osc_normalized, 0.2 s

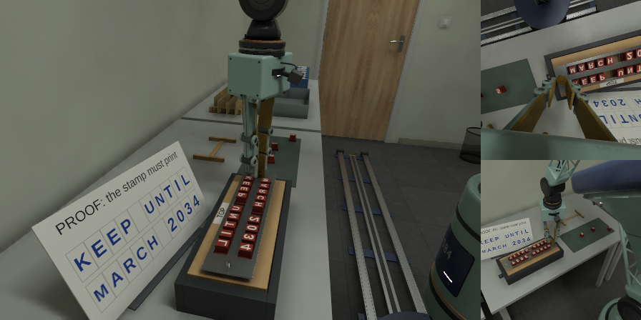R 602 14 107, 0 0 -100, 38 92 0, 28. Base. Camera 512 624 413, 18 -88 -43, -98 -21 3

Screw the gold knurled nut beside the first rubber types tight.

[-0.006, 0.015, 0.000, 0.000, -0.002, 0.278, 0.77, 0.000, 0.000, 0.000]
